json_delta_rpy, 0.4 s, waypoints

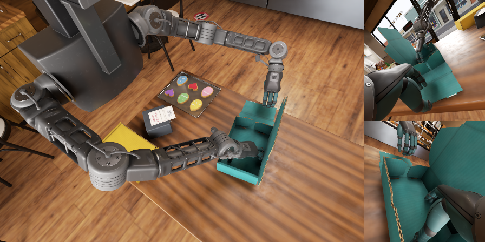R 576 130 17, -1 -1 -100, 59 81 -1, 96, tips 15 -12 123, 21 105 124, 4 105 124, -13 107 122. L 520 416 41, 10 -22 -97, -39 89 -24, 39, tips 15 -20 125, 21 -74 125, 4 -74 125, -12 -75 122. Base. Camera 698 -239 839, -45 36 -82, 77 63 -14

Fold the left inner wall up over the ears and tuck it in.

{"right": {"position": {"x": -5.5, "y": -5.5, "z": -15.4}, "rotation": {"roll": -1.5, "pitch": 1.2, "yaw": 0.0}, "thumb": {"thumb_x": -0.4, "thumb_y": 0.5, "thumb_z": 0.5}, "index": {"index_x": 0.0, "index_y": -0.6, "index_z": 0.4}, "middle": {"middle_x": -0.5, "middle_y": 2.4, "middle_z": 2.8}, "ring": {"ring_x": -0.3, "ring_y": -0.2, "ring_z": -0.1}}, "left": {"position": {"x": -1.0, "y": -0.1, "z": -0.9}, "rotation": {"roll": 0.0, "pitch": 0.1, "yaw": 0.0}, "thumb": {"thumb_x": 0.1, "thumb_y": 0.3, "thumb_z": 0.0}, "index": {"index_x": 0.0, "index_y": 0.2, "index_z": 0.5}, "middle": {"middle_x": 0.0, "middle_y": -0.6, "middle_z": -0.4}, "ring": {"ring_x": -0.1, "ring_y": -0.2, "ring_z": 0.0}}, "base": {"forward": 0.0, "left": 0.1, "turn_left": 0.0}}
